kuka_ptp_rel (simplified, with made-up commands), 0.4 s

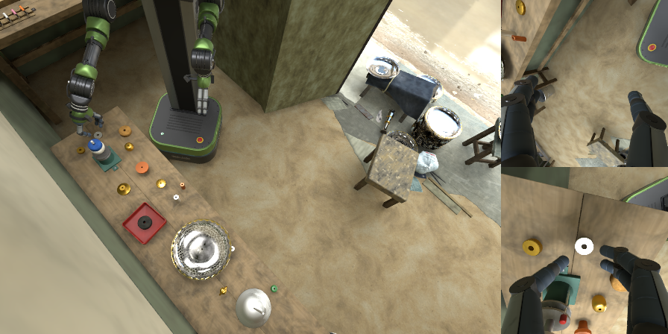R joints -2 -2 82 -21 -45 -146, 507 -232 64, 0 0 -100, -93 36 0, 45, tips 0 -32 145, 12 30 146, -12 31 146. L joints 6 -26 120 0 -109 0, 329 246 157, 43 4 -90, -90 -9 -43, 126, tips 0 75 145, 12 -74 147, -12 -74 147. Torso joints 813. Base. Camera 1081 471 1226, -41 2 -91, -14 99 9

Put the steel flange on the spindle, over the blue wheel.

R: PTP_REL {A1 0.28, A2 1.85, A3 -8.00, A4 -2.34, A5 5.80, A6 3.08}
R: GRIP(45.4)
